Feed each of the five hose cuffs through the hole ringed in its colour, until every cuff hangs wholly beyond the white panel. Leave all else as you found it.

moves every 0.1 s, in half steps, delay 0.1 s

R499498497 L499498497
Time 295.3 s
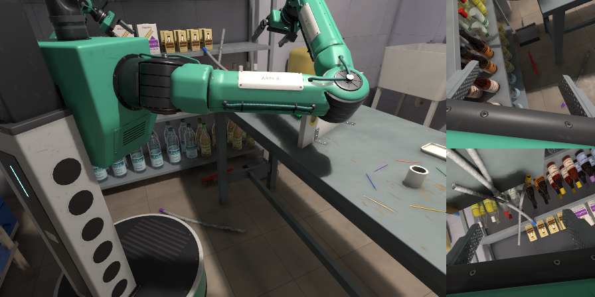C530 R538524495460560569409478466110e562542380 L384522563566567533504541409110e288551519

R498494499 L498494499
R498480499e500484504 L498480499e502484501
R498464499e499464502 L499464497e500466500
R499450497e499452502 L499452497e502454501
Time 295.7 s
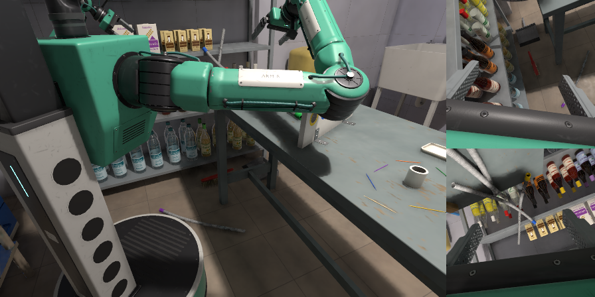C530 R538521496459560569409478466110e563541380 L384519563566567533504540409110e288549519

R499446497e501454507 L499446497e506452505
R499446497e500456509 L498444499e508454506
R499450497e501456507 L498450499e504456504
R499458497e500462504 L499458497e502462501
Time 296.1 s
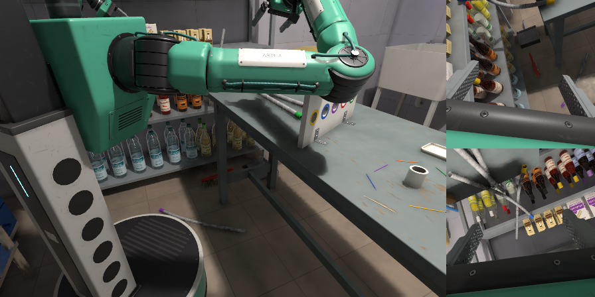C530 R538511495459560569409478466110e563531381 L384509563566568533504540409110e289539520

R499466497e500464500 L499466497e499464497
R498478499e500468496 L499478497e496472496
hold
hold
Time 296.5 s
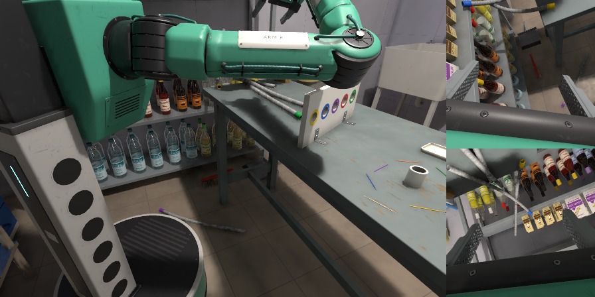C530 R538504495460560569409478466110e562522380 L384502563566567533504541409110e288531519

hold
hold
hold
R503506499496500496500
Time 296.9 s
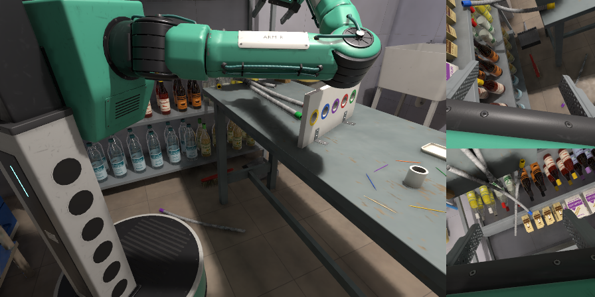C530 R538504496460560569409478466110e563522380 L384502563566568533504540409110e288531519

R506518501488498492500
R512532504481496488500
R520542505475496483500
R522546505472496479500
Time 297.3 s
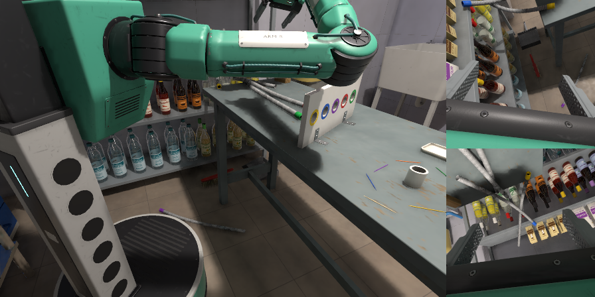C530 R540508496462568563408480466110e563522383 L384502563566567533504541409110e288531519

R522548505471496478497
R522548505469494478500
R522546505469494478500
R524542505470496476500
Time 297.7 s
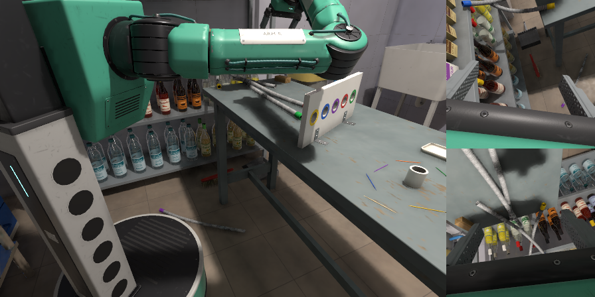C530 R546520498474587542407488466107e563521393 L384502563566568533504541409110e288531519

R524540505470496476500
R522538505471494478500
R523538503471494478497e494480544
R525536504469496478500e493464541 Le504500502
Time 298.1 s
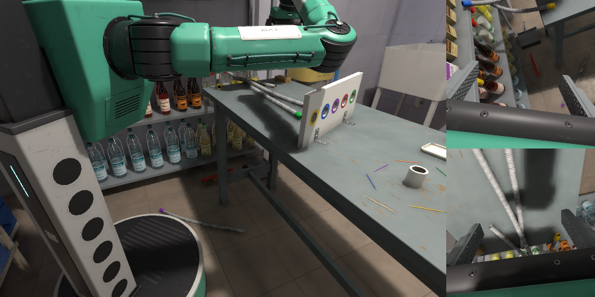C530 R550528499486596524407495464107e562519404 L384502563566568533504541409110e288531519

R525534504469496478500e491456540
R524532505471494478500e489456539
R525530504471494477500e486454545
R525528504470496476500e483456547
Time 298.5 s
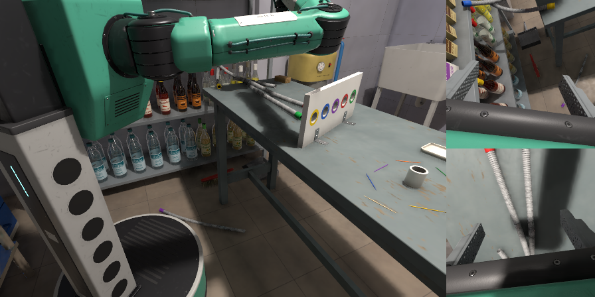C530 R556536501502600501408502461104e560511412 L384502563566567533504541409110e288530518

R524524505471496478497e480454548
R525524504471494478500e477454551
R527522505471494477500e473458554
R524518505471496477500e470466554
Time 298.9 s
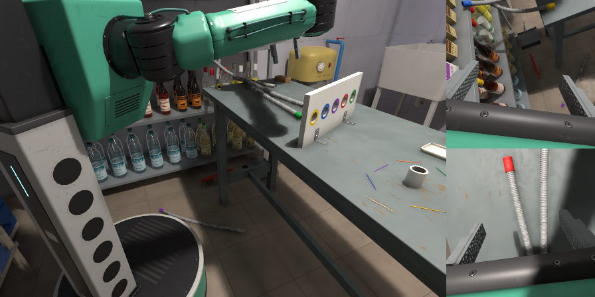C530 R562543503521595476411508455101e556501421 L384502563566567533504541409110e288530519

R522516505474496480500e470472554
R517512502480496486500e476480544
R513504502488496489500e481486533
R505502498494498495500
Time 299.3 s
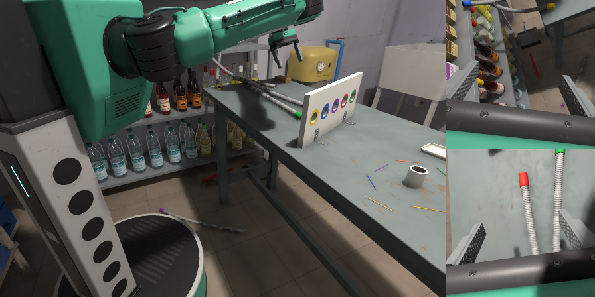C530 R567547504534586461413512451101e550494431 L384502563566568533504540409110e288530519

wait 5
R499498497
hold
hold
R498516499502500501489e496500507
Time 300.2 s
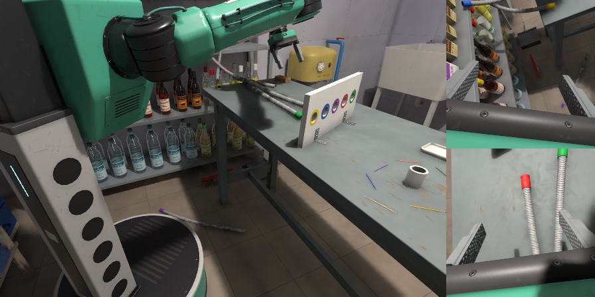C530 R567547504535584460414512451101e549493433 L384502563566567533504540409110e288530519

R497538501504500502465e495500509
R494564504505500503500e499516511
R492586507507500504473e503536513
R493602505509498505500e506544505
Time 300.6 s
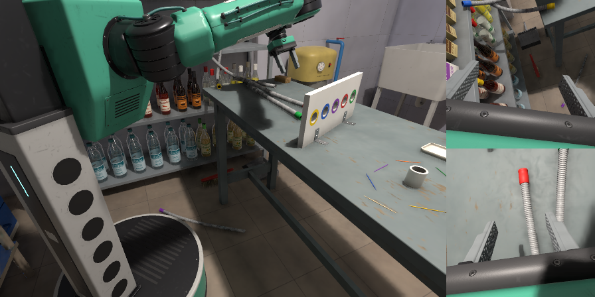C530 R566555505534586461414512451066e549494433 L384502563566567533504540409110e288530519

R497604501509498505500
R506588488
R515570479
R517552479
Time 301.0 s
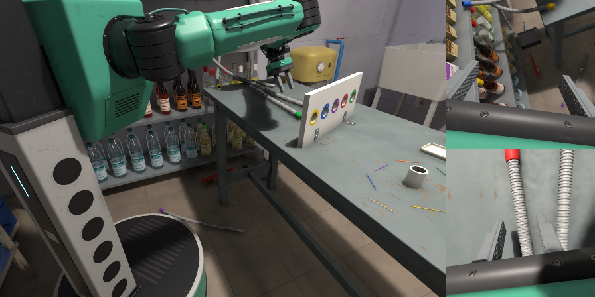C530 R566576505532588466414512451043e551503433 L384502563566568533504540409110e288530519

R515536483
R507518490
hold
R499500497
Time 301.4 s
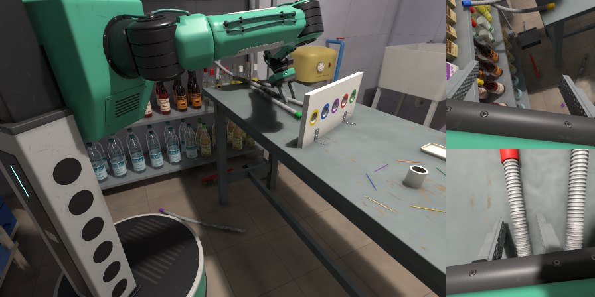C530 R569585502532588466414512451043e552507431 L384502563566567533504540409110e288530519

R499500497500500500460
R501500498500500500460
R501500498500500500464
hold
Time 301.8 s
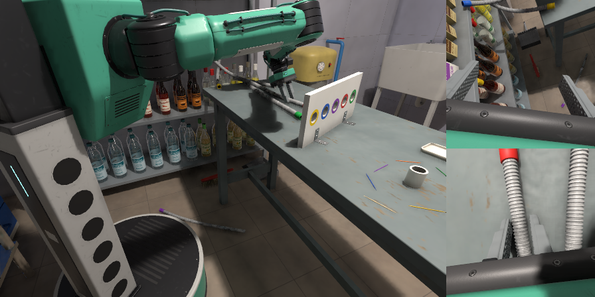C530 R569585502532588466414512451025e552508431 L384502563566567533504540409110e288530519

hold
hold
R499482497
R500462496
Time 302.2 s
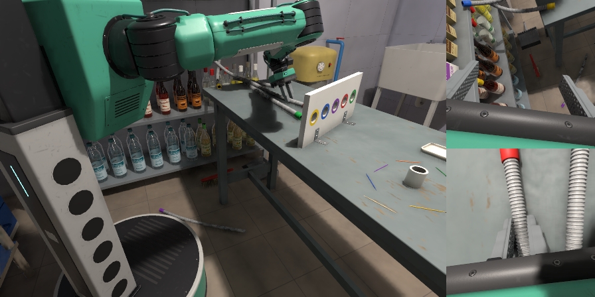C530 R569585502532588466414512451018e552508432 L384502563566567533504540409110e288530519

R503438486501502503500
R508424471498504504500
R520430443496506504500
R528448418496506504500
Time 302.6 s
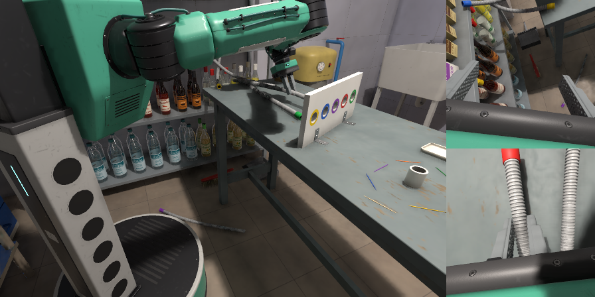C530 R570574499531589465413511452018e554502427 L384502563566567533504540409110e288530519

R533462409497506505500
R530468414497506505500
R522476435496504504500
R514484455496504503500
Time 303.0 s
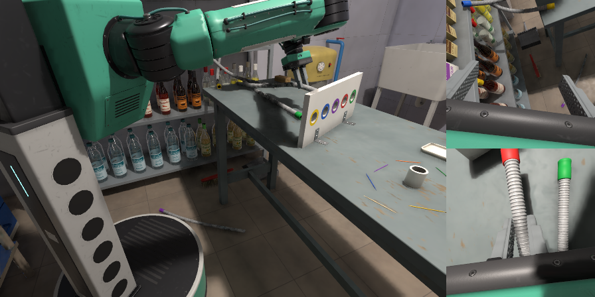C530 R576565483527589463411508455018e559499410 L384502563566567533504541409110e288530519

R506490479
R502496492
hold
hold
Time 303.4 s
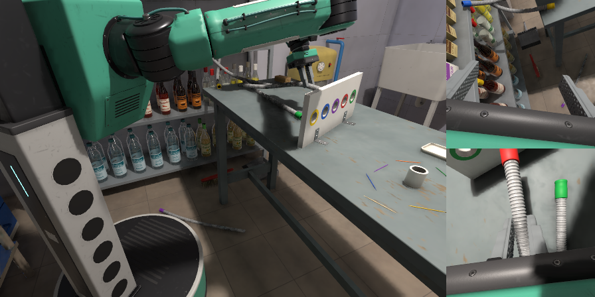C530 R578562476524589460410505457018e560499405 L384502563566568533504540409110e288530519

hold
hold
hold
hold
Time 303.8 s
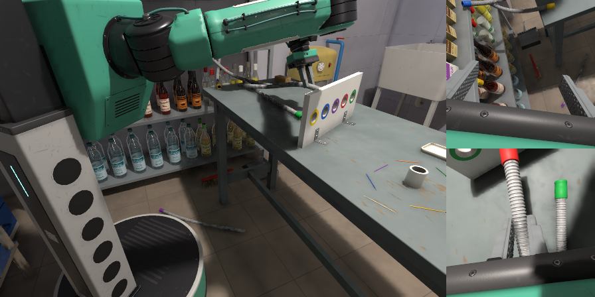C530 R578562476524589460410505457018e560499405 L384502563566567533504540409110e288530519

hold
hold
hold
hold
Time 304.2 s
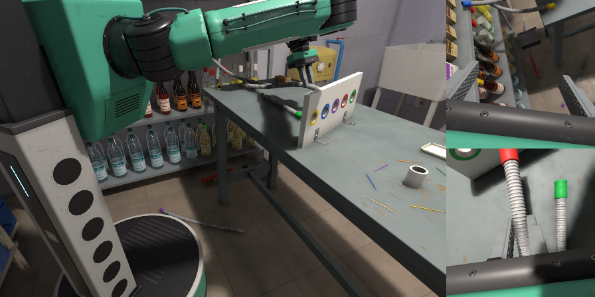C530 R578562476524589460410505457018e560499405 L384502563566567533504541409110e288530519

R502506487498496499500
R505514473496492498500
R506516465496492498500e503498481
R509514464496494498500e503500477
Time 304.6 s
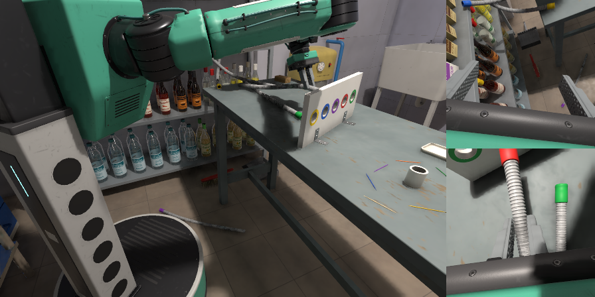C530 R579564473526588460411505454018e560500403 L384502563566568533504540409110e288530519

R512508468498496499500
R517502466
R524498456
R530498446
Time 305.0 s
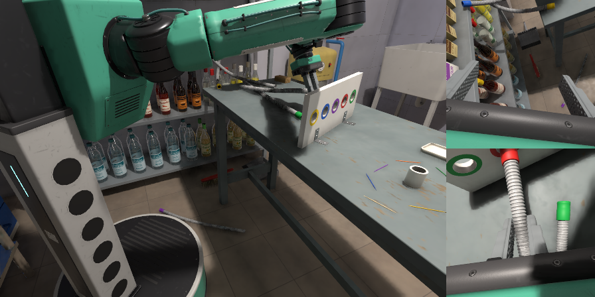C530 R581566467528587459413505451018e561500397 L384502563566567533504540409110e288531519

R532498438
R532500438
R528500445
R519500458500500500518
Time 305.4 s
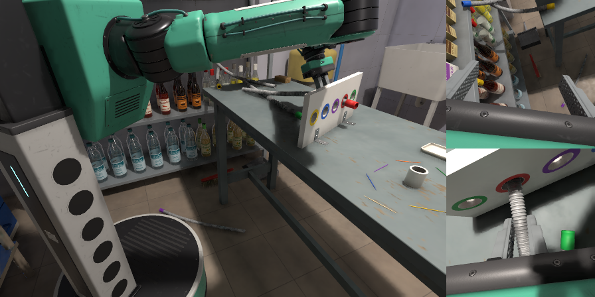C530 R588567455528587460413505451018e562503384 L384502563566567533504541409110e288531519

R510500476
hold
hold
hold
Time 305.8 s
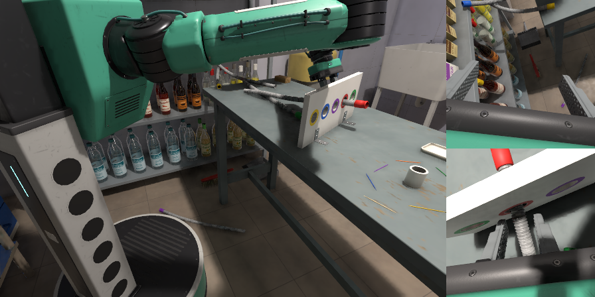C530 R592567448528587460413505451036e562504379 L384502563566568533504541409110e288531519

R499498497
hold
hold
hold
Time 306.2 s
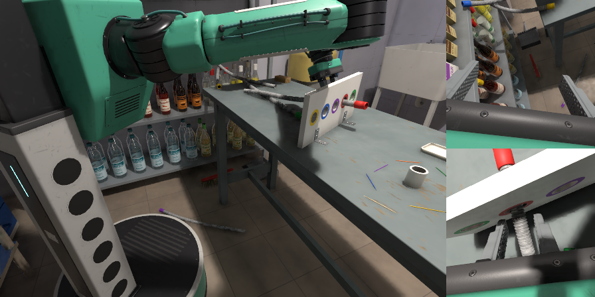C530 R592567448528587460413505451036e562504379 L384502563566568533504541409110e288531519

hold
hold
R498496499
hold
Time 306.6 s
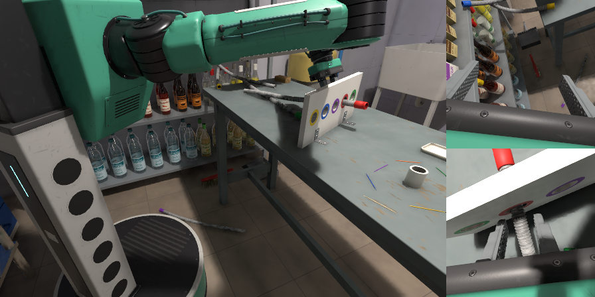C530 R592567448528587460413505451036e562504379 L384502563566568533504541409110e288531519

hold
R498498499
hold
hold
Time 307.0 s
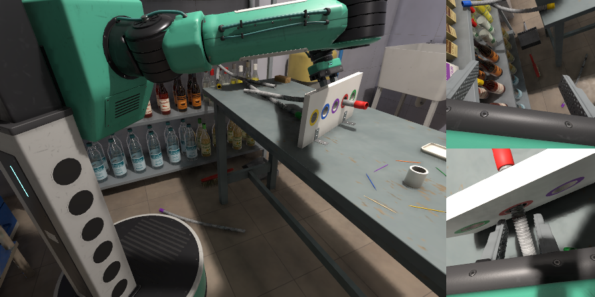C530 R592567448528587460413505451036e562504379 L384502563566568533504541409110e288531519

hold
hold
R496482504
R489464512
